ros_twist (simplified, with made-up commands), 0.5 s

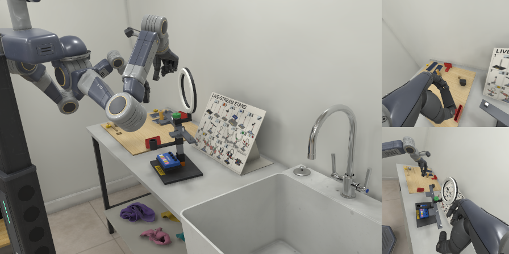R 347 -331 493, -7 16 -99, 91 42 0, 23, tips 16 20 107, 17 74 107, 6 43 74, -10 40 66, -22 39 59. L 609 107 312, 18 -29 -94, -83 -56 2, 41, tips 15 -17 124, 24 -74 125, 7 -73 125, -10 -43 56, -22 -42 51. Base. Camera -544 -1390 828, 65 67 -36, 70 -71 -8

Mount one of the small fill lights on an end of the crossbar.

right_twist: {linear: {x: 0.000, y: 0.000, z: 0.000}, angular: {x: 0.00, y: 0.00, z: 0.00}}
right_gripper: {position: 0.023}
right_thumb: {thumb_x: 0.000, thumb_y: 0.000, thumb_z: 0.000}
right_index: {index_x: 0.000, index_y: 0.000, index_z: 0.000}
right_middle: {middle_x: 0.000, middle_y: 0.000, middle_z: 0.000}
right_ring: {ring_x: 0.000, ring_y: 0.000, ring_z: 0.000}
right_little: {little_x: 0.000, little_y: 0.000, little_z: 0.000}
left_twist: {linear: {x: 0.030, y: -0.104, z: -0.022}, angular: {x: -0.01, y: -0.01, z: 0.70}}
left_gripper: {position: 0.026}
left_thumb: {thumb_x: 0.000, thumb_y: 0.000, thumb_z: 0.000}
left_index: {index_x: 0.000, index_y: 0.000, index_z: 0.000}
left_middle: {middle_x: 0.000, middle_y: 0.000, middle_z: 0.000}
left_ring: {ring_x: 0.000, ring_y: 0.000, ring_z: 0.000}
left_little: {little_x: 0.000, little_y: 0.000, little_z: 0.000}
cmd_vel: {linear: {x: 0.000, y: 0.000}, angular: {z: 0.000}}
